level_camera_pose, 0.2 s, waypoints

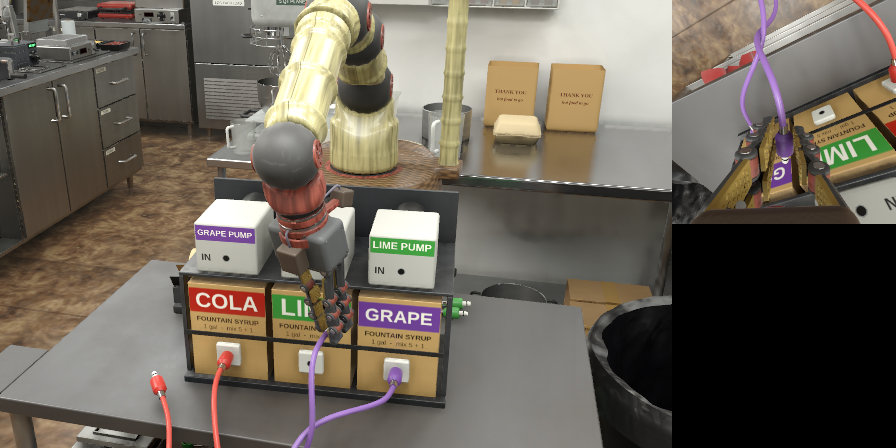R -7 516 895, 18 95 24, -81 1 58, 20. Base. Camera 697, 0 38 93, 100 0 0
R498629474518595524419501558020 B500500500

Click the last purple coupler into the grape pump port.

R486624477515596526413500549000
